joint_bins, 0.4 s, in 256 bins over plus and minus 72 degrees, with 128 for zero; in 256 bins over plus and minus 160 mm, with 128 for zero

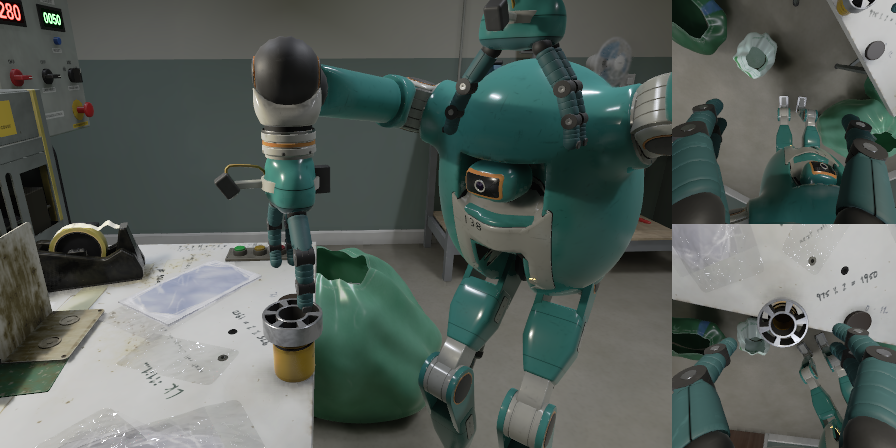R joints 122 36 -76 59 -83 94 -10, 623 -44 140, 1 0 -100, -50 -87 -1, 106, tips 0 -62 146, 12 61 147, -12 61 147. L joints 150 67 -85 104 -54 98 -19, 423 118 311, 0 0 -100, 0 -100 0, 126, tips 0 75 145, 12 -74 147, -12 -74 147. Torso joints 374. Camera 950 335 381, -69 -65 -33, -68 73 -1

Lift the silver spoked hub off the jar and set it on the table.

123 127 126 129 125 122 128 191 128 134 128 128 122 128 128 122 128 128 128 128 128 128 128 128 255 128 128 128 128 128 128 128 128 128 128
